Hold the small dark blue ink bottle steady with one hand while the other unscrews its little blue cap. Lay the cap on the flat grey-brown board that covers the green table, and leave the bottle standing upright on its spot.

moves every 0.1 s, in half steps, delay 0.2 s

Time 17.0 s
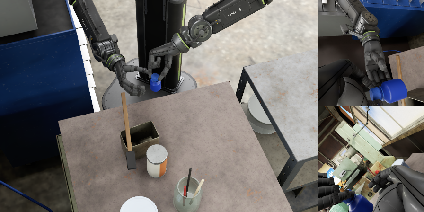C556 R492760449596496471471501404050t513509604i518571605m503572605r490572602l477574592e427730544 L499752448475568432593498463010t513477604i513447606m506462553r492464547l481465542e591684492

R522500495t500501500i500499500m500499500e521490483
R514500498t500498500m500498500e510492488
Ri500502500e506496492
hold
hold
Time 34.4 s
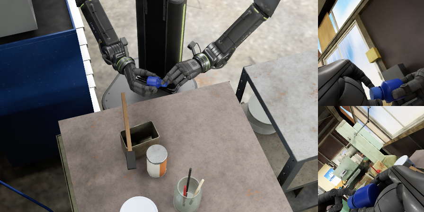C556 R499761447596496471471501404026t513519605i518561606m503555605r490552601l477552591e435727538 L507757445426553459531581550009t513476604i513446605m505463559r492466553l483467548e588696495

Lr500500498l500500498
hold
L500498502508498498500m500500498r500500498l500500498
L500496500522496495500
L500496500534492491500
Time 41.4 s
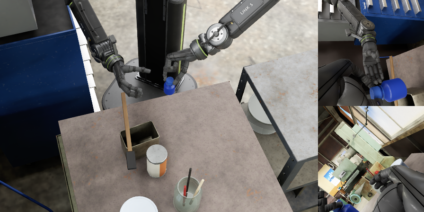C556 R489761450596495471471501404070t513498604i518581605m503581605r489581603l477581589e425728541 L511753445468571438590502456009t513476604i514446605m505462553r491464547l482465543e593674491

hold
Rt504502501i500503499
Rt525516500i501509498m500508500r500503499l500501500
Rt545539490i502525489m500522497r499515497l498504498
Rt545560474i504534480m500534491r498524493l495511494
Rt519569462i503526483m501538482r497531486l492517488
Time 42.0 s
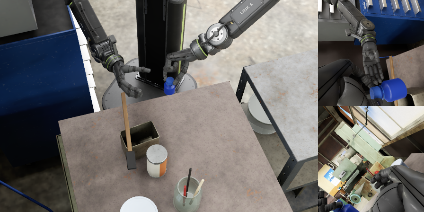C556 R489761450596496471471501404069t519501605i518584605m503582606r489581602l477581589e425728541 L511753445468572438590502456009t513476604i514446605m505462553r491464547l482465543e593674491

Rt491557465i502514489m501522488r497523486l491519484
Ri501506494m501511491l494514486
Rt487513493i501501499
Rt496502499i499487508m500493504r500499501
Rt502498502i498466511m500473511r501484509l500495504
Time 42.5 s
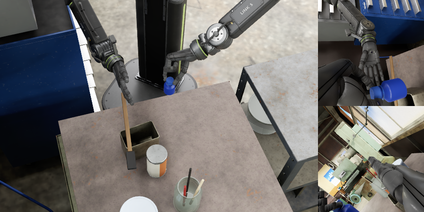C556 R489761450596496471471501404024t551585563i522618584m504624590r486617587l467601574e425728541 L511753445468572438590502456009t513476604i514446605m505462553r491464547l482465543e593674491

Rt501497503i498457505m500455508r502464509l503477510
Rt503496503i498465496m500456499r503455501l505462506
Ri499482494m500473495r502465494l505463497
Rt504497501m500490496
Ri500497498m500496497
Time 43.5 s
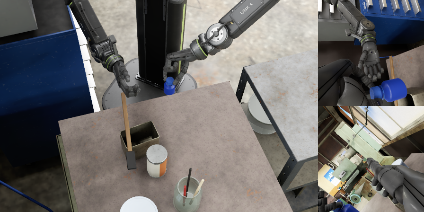C556 R489761450596496471471501404000t554580567i519568589m504571593r489566589l473558576e425728541 L511753445468572438590502456009t513476604i514446605m505462553r491464547l482465543e593674491

Rt456430527i495512507m501476476r502474472l507477481
Rt455451512i497508501r502483475l510483479
Rt469470500l507494485
Rm500498495r500499494
Rt494494498r500499496l501500496
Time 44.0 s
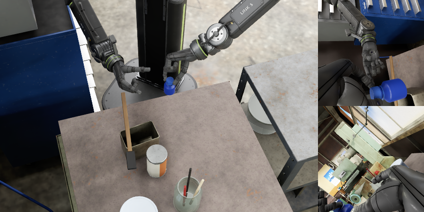C556 R489761450596496471471501404048t527503606i513587604m505539568r491536563l480535559e425728541 L511753445468572438590502456009t513476604i514446605m505462553r491464547l482465543e593674491

hold
hold
hold
Rt500499500
hold
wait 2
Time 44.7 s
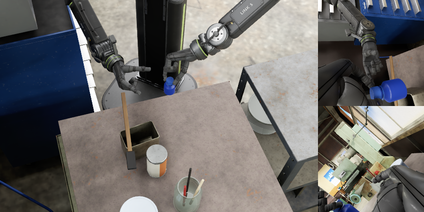C556 R489761450596496471471501404061t512490603i513589604m505537563r491534556l482533550e425728541 L511753445468572438590502456009t513476604i514446605m505462553r491464547l482465543e593674491

R506498502502498506500t500505501i500490501 L490498506
R512496500504498512500t500511501i500484501 L480498509498500500500
R518496497503496518500t500511501i500485501 L472496511
R522494495505496520500t500513500i500493500 L470498513
R522494495505496522500t500504500i500496500 L472496511498502502500
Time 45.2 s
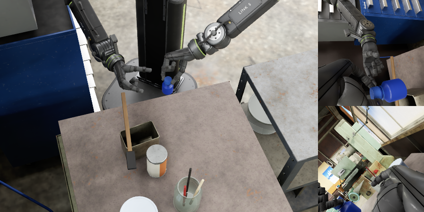C556 R490761450596500472472501404048t513496604i513576605m505537563r491534556l482533550e424728541 L509753445468571438590502456009t513476604i514446605m505462553r491464547l482465543e593674491

R520496497505496520500t500511501i500488500m500500498r500500498l500500498 L474498511
R518496499503496516500t500503500i500499500m500500499r500500499l500500499 L476498509
R516496499504498514500t500509500i500494500 L480498507
Rt500499499i500506500m500500501r500500501l500500501 L486498508
Rt500498500
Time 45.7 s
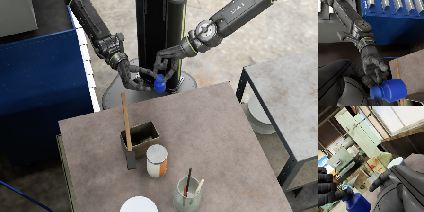C556 R494761448596514475475500403031t513508605i513567605m505537562r491534555l482533549e423727540 L503752447467570437589502455009t513476604i514446605m505462553r491464547l482465543e591676488

hold
hold
hold
hold
R514502498498500500500t500503500i500497500
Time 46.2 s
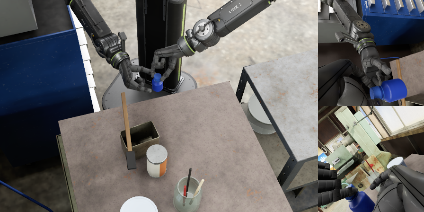C556 R495761448595517475475500403035t513507605i513571605m505537563r491534556l482533550e423727540 L501752447467570437589502455009t513476604i514446605m505462553r491464547l482465543e590676487

R524504495498498498500t500508500i500492500m500500498r500500499l501500499
R530506495t500501500i500499500m500499500r501500500l501500500
R528504495t500507499i500493499m500500499r500500499l500500499
R520502497t500499500i500501500m500500501r500500501l500499500
R514500498
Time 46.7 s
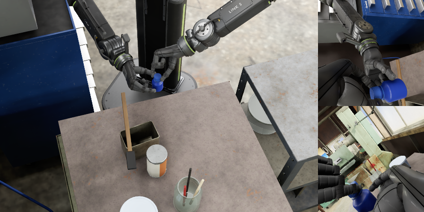C556 R499761447596516476475500403028t513511605i513567605m505536562r492534555l482533550e427726538 L501752447467570437589502455009t513476604i514446605m505462553r491464547l482465543e590676487

Rt500498500l500500501
hold
hold
Rt500503500i500497500r500500499
Rt500506500i500495500
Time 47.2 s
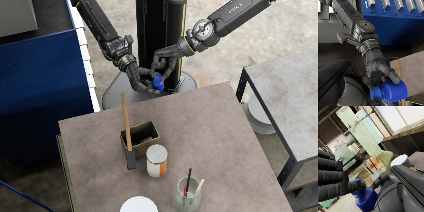C556 R501762446596516476475500403028t513511604i513567605m505537562r492534556l482533550e430726537 L501752447467570437589502455009t512476604i514446605m505462553r491464547l482465543e590676487

hold
Rt500505500i500495500
Rt500499500i500495500
Ri500495500
Rt500501500i500499500 Lt504484495
Rt501509499i501493499m500500499l500500499
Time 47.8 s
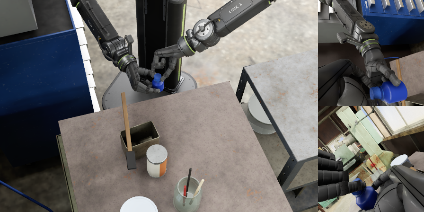C556 R501762446596516476475500403021t513516605i513562605m505537562r492534555l482533550e430726537 L501752447467570437589502455009t512476604i514446605m505462553r491464547l482465543e590676487

Rt501518497i502486496m500500497r500500498l501500498
Rt502522494i503480493
Rm500500497r500500497l501500498
Rt502521494i502480494m500500497l501500498
Rr500500498
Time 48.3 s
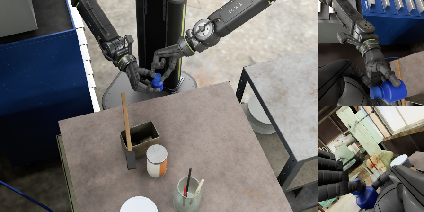C556 R501762446596516476475500403017t512518604i514558605m505537559r492534554l482533549e430726537 L501752447467570437589502455009t513476604i514446605m505462553r491464547l482465543e590676487

Rm500500498r500500498l500500498
Rm500500498r500500498l500500498
hold
Rt503520495m500500498r500500498l500500498
Lt501492498i501509498
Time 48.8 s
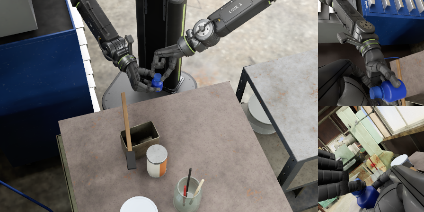C556 R501762446596516476475500403015t512519604i514557605m505537556r492533551l482533546e430726537 L501752447467570437589502455009t514476604i514446605m505462553r491464547l482465543e590676487

Lt499500500i500501500
Rm500501498r500501499l500501499 Lt500501500i500499500
Lt500502500i500499500
Lt500502500i500498500
Lt500503500i500498500
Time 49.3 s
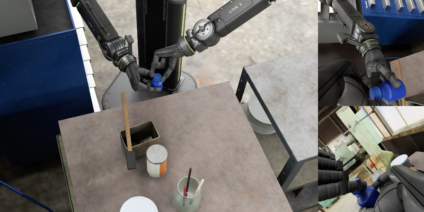C556 R501762446596516476475500403015t512520604i514557605m505538553r492534549l482534544e430726537 L501752447467570437589502455012t513477605i513444606m505462553r491464547l482465543e590676487

Rr499501499l500501499 Lt500506500i500493500m500501503r500501503l500501503
Li500495500m500502506
Lm500502506r500502506l501502505
Lt499502500m500500506l500501503
Rr500501499 Lr500500503l500500502
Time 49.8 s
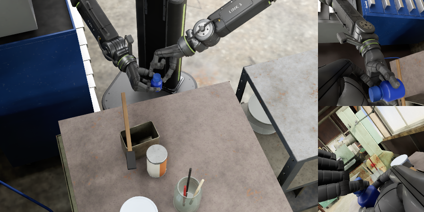C556 R501762446596516476475500403014t513521604i514556605m505538552r491535547l482535543e430726537 L501752447467570437589502455020t513483605i513437606m505464557r492465549l482466545e590676487

Lm500499503r500500502l500500501
L500500502496502504500r500500502l500500501
L500502502492506508500i499500500m500500501l500500501
L502504504486512514500l500500501
L502504502479516519500r500500501
